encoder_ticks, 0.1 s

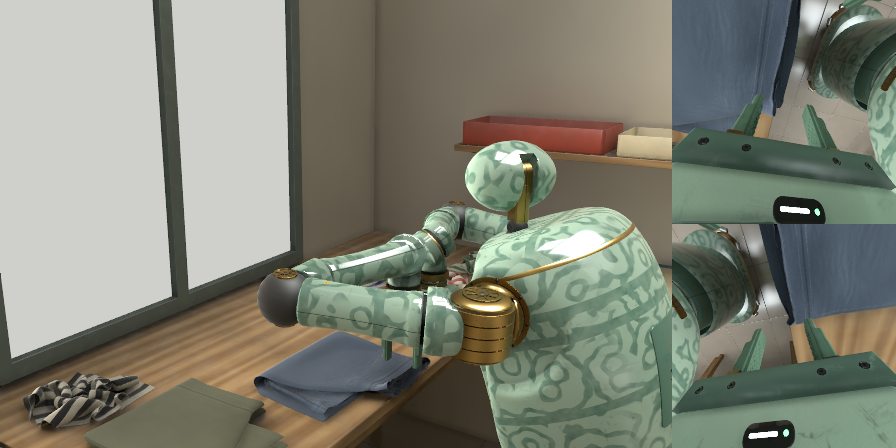R joints 113 22 -85 133 132 -115 59, 382 -55 76, 2 0 -100, 100 1 2, 55. L joints 116 25 -86 135 131 -111 56, 381 66 79, 1 -1 -100, -100 -1 -1, 55. Torso joints 104. Base. Camera -233 1222 685, 54 -81 -25, -83 -55 -1
3332,2301,1085,3565,3547,734,2721,55,3365,2333,1065,3581,3542,783,2690,55,104,0,0,2048

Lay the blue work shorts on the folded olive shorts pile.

3341,2304,1093,3555,3566,736,2710,55,3377,2333,1070,3570,3565,782,2680,55,104,0,0,2048
